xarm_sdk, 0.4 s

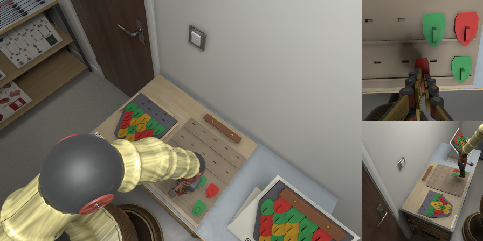R 431 -137 93, -12 -1 -99, 2 -100 1, 3. Base. Camera 284 -223 1042, 36 29 -89, 65 -76 2
arm.set_servo_cartesian([430.8, -137.5, 92.5, 179.7, 6.7, 1.0])
arm.set_gripper_position(22)
base.move(0.0, 0.0, 0.0)

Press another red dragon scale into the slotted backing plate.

arm.set_servo_cartesian([469.1, -40.3, 96.2, 180.0, 7.1, 1.1])
arm.set_gripper_position(0)
